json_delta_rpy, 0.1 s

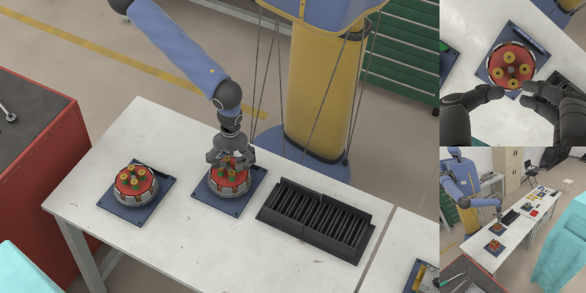R 647 127 150, -1 0 -100, -68 73 0, 27, tips 0 -26 159, 15 24 161, -15 24 160. Base. Camera 1535 888 1749, -46 -41 -79, -65 76 -3

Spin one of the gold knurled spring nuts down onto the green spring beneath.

{"arm": {"grip": 0.21, "thumb": {"thumb_x": 0.0, "thumb_y": -3.5, "thumb_z": 3.7}, "index": {"index_x": 0.0, "index_y": 3.3, "index_z": 2.1}, "middle": {"middle_x": 0.0, "middle_y": 3.2, "middle_z": 3.3}}}
